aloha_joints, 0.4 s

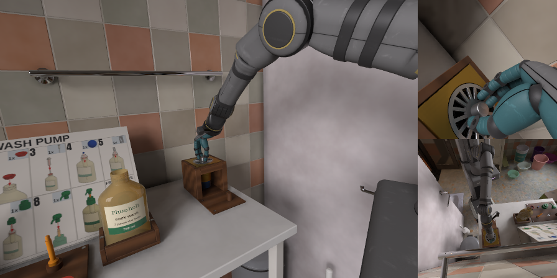R joints -2 58 -28 70 55 21 -38, 665 -141 127, 5 -2 -100, 97 -23 5, 23, tips 12 21 104, 18 57 106, 3 57 105. Torso joints 555. Base. Camera 168 351 338, 67 -72 -20, -74 -67 -7
[-0.041, 1.014, -0.482, 1.230, 0.962, 0.368, -0.666, 0.29, 0.012, 0.021, 0.104, 0.018, 0.057, 0.106, 0.003, 0.057, 0.105, 0.555, 0.000, 0.000, 0.000]

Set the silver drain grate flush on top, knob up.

[-0.074, 0.940, -0.524, 1.274, 0.930, 0.409, -0.635, 0.50, 0.013, 0.011, 0.104, 0.018, 0.063, 0.106, 0.003, 0.063, 0.105, 0.555, 0.000, 0.000, 0.000]
